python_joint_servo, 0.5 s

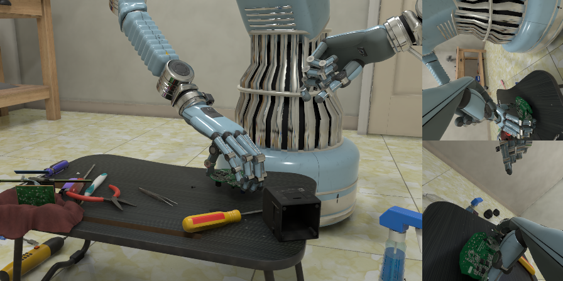R joints 96 28 -107 75 -15 -1 83, 560 162 293, 5 1 -100, 13 99 2, 106, tips 16 28 126, 25 151 127, 6 150 127, -11 146 122, -28 149 106. L joints 87 108 -115 108 13 47 -28, 468 287 458, 71 -21 -67, 35 93 8, 0, tips 18 -75 127, 16 -105 127, 6 -68 82, -10 -63 72, -21 -61 62. Torso joints 14. Camera 1192 593 561, -77 -59 -25, -61 79 0
right.servo_j([1.675, 0.480, -1.875, 1.306, -0.261, -0.021, 1.457])
right.gripper.move(0.106)
right.move_thumb(0.016, 0.028, 0.126)
right.move_index(0.025, 0.151, 0.127)
right.move_middle(0.006, 0.150, 0.127)
right.move_ring(-0.011, 0.146, 0.122)
right.move_little(-0.028, 0.149, 0.106)
left.servo_j([1.520, 1.877, -2.002, 1.889, 0.233, 0.818, -0.497])
left.gripper.move(0.000)
left.move_thumb(0.018, -0.075, 0.127)
left.move_index(0.016, -0.105, 0.127)
left.move_middle(0.006, -0.068, 0.082)
left.move_ring(-0.010, -0.063, 0.072)
left.move_little(-0.021, -0.061, 0.062)
torso.move(0.014)

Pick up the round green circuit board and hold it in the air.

right.servo_j([1.679, 0.615, -1.775, 1.473, -0.244, 0.005, 1.447])
right.gripper.move(0.092)
right.move_thumb(0.016, 0.031, 0.127)
right.move_index(0.025, 0.148, 0.129)
right.move_middle(0.006, 0.149, 0.127)
left.servo_j([1.509, 1.872, -1.963, 2.072, 0.290, 0.634, -0.636])
left.move_thumb(0.016, -0.073, 0.127)
left.move_index(0.016, -0.104, 0.127)
left.move_middle(0.006, -0.069, 0.082)
left.move_ring(-0.010, -0.063, 0.071)
left.move_little(-0.020, -0.061, 0.063)
